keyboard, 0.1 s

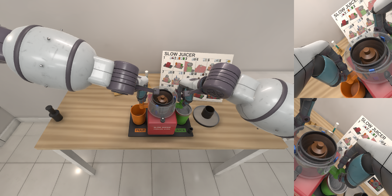R 177 464 401, 0 100 1, -18 -1 98, 8, tips 21 44 152, 35 75 155, 8 70 153. L -25 451 403, 1 100 3, -18 3 -98, 0, tips 20 -51 153, 33 -60 153, 9 -61 153. Base. Head 0 48. Camera 644, 0 74 67, 100 0 0

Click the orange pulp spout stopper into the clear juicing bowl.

R> r1 s1 x8 L> r4 index 0 1 0
